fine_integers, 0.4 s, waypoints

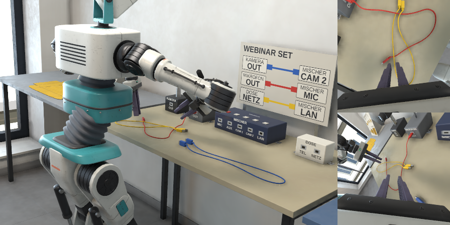R 397 -114 117, 11 80 -59, 41 -57 -71, 29. L 405 186 48, 9 -15 -98, -86 -51 0, 18. Base. Camera -942 -1388 641, 68 68 -27, 72 -70 4
39725,-11371,11668,-21824,-4116,-3565,2876,40534,18565,4757,26409,-15136,2399,1773,0,0,0

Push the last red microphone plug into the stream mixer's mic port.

39732,-11356,11655,-21824,-4116,-3563,2876,40390,18451,1495,26481,-15183,2361,1773,20,4,1
